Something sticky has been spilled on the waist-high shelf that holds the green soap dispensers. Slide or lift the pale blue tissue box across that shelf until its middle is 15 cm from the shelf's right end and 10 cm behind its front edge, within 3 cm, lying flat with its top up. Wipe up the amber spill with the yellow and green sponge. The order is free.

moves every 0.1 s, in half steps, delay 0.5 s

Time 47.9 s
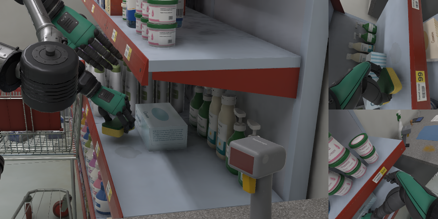C518 R465559532540558571566536433096t515488623i521606624m504606625r487607622l472604602e454554443 L469632593525585547412500547041t515486625i524430626m507430626r490460565l479460559e362589623

L500502500
hold
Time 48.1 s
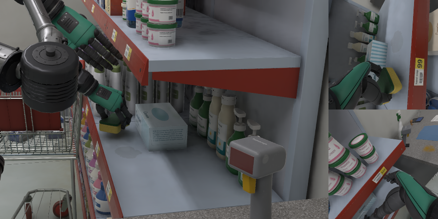C518 R465559532540558571565536433096t515488623i521606624m504606625r487607622l472604602e454554444 L465634604519585550406501535041t515486625i524430626m507430626r490460565l479460559e356587625

Lt500493499i500502499
Lt500498500i500496500m500497500
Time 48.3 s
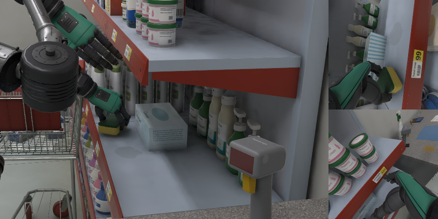C518 R465559532540558571565536433096t515488623i521606624m504606625r487607622l472604602e454554444 L464637606518584551406500534041t515486625i524430626m507430626r490460565l479460559e356587625

L500500500t500509500i501483501m500484501
L500498500t500515499i500477500m499477499r500500501l500500501
